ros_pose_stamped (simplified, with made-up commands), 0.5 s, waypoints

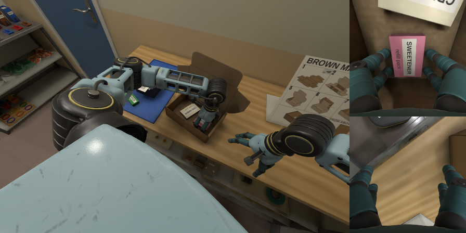R 384 -21 959, 3 13 -99, 23 96 13, 112, tips 18 -66 131, 19 66 131, -19 66 131, -19 -66 131. L 417 181 878, 0 0 -100, 100 10 0, 58, tips 19 37 131, 19 -37 131, -19 -37 131, -19 37 131. Base. Head 47 57. Camera 102 51 1428, 37 39 -84, 73 -69 0
right_pose: {position: {x: 0.3836, y: -0.0214, z: 0.9595}, orientation: {x: 0.119, y: 0.991, z: 0.067, w: 0.008}}
right_gripper: {position: 0.1117}
right_thumb: {thumb_x: 0.0185, thumb_y: -0.0659, thumb_z: 0.1312}
right_index: {index_x: 0.0186, index_y: 0.0661, index_z: 0.1309}
right_middle: {middle_x: -0.0186, middle_y: 0.0662, middle_z: 0.1309}
right_ring: {ring_x: -0.0186, ring_y: -0.0664, ring_z: 0.1309}
left_pose: {position: {x: 0.4168, y: 0.1814, z: 0.8784}, orientation: {x: 0.671, y: 0.742, z: -0.002, w: 0.001}}
left_gripper: {position: 0.0579}
left_thumb: {thumb_x: 0.0187, thumb_y: 0.0371, thumb_z: 0.1309}
left_index: {index_x: 0.0186, index_y: -0.0370, index_z: 0.1315}
left_middle: {middle_x: -0.0186, middle_y: -0.0368, middle_z: 0.1312}
left_ring: {ring_x: -0.0186, ring_y: 0.0373, ring_z: 0.1312}
base: {forward: 0.0000, left: 0.0000, turn_left: 0.000}
head: {pan: 0.815, tilt: 1.000}

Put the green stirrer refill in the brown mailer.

right_gripper: {position: 0.1114}
right_index: {index_x: 0.0186, index_y: 0.0660, index_z: 0.1310}
right_middle: {middle_x: -0.0186, middle_y: 0.0661, middle_z: 0.1310}
right_ring: {ring_x: -0.0186, ring_y: -0.0663, ring_z: 0.1309}
left_pose: {position: {x: 0.4170, y: 0.1818, z: 0.9251}, orientation: {x: 0.669, y: 0.743, z: -0.002, w: 0.001}}
left_gripper: {position: 0.0608}
left_thumb: {thumb_x: 0.0187, thumb_y: 0.0391, thumb_z: 0.1309}
left_index: {index_x: 0.0186, index_y: -0.0395, index_z: 0.1314}
left_middle: {middle_x: -0.0186, middle_y: -0.0392, middle_z: 0.1312}
left_ring: {ring_x: -0.0186, ring_y: 0.0393, ring_z: 0.1312}
base: {forward: 0.0000, left: 0.0002, turn_left: 0.000}
